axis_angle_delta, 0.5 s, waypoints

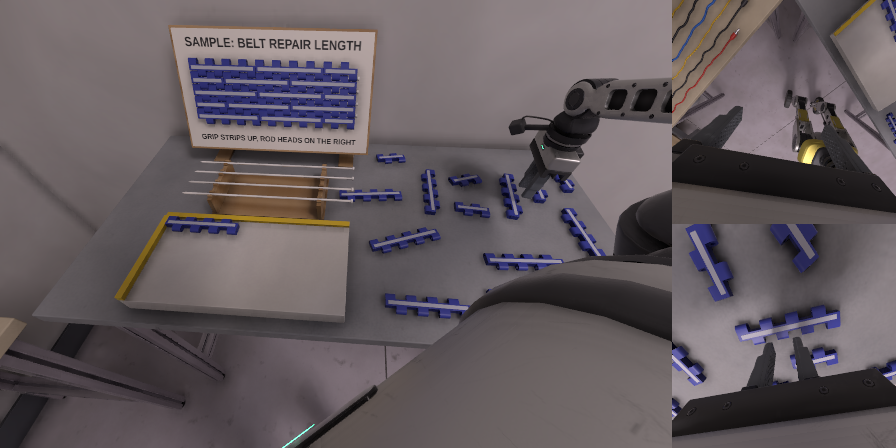R 269 -659 43, 0 1 -100, 70 -71 -1, 26. L 270 300 371, 0 0 -100, 0 -100 0, 110. Base. Head -32 51. Camera 105 -40 483, 54 -33 -78, -53 -85 0

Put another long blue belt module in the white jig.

right position: 0.0 0.0 -0.4; rotation: -0.89 0.06 0.46 0.3
left position: 0.0 -0.1 0.0
base: 0.0 0.0 0.0
head: 0.1 0.0
